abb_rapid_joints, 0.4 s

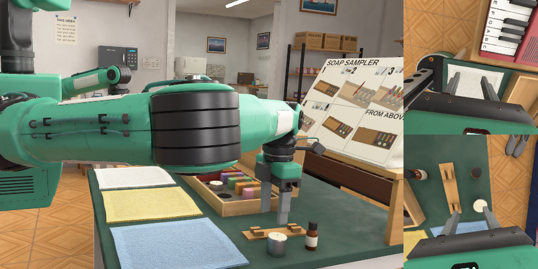R joints 107 57 -106 103 -82 85 -135, 577 -332 84, 1 1 -100, -1 -100 -1, 58. L joints 112 90 -92 137 105 -103 -42, 346 392 145, 0 0 -100, 100 -1 0, 51. Torso joints 455. Base. Camera 153 -957 379, 36 92 -17, 93 -36 5
T_ROB_R: MoveAbsJ [106.8,57.5,-106.3,103.2,-81.9,85.1,-135.4], vmax, fine, tool0;
T_ROB_R: g_MoveTo 57.8;
T_ROB_L: MoveAbsJ [111.8,89.6,-91.7,136.7,104.8,-103.2,-42.0], vmax, fine, tool0;
T_ROB_L: g_MoveTo 50.8;
Set_torso [454.6];
Set_base [0.0,0.0,0.0];

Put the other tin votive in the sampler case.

T_ROB_R: MoveAbsJ [106.0,60.2,-106.5,102.5,-83.2,85.1,-138.7], vmax, fine, tool0;
Set_base [-0.1,0.0,0.0];
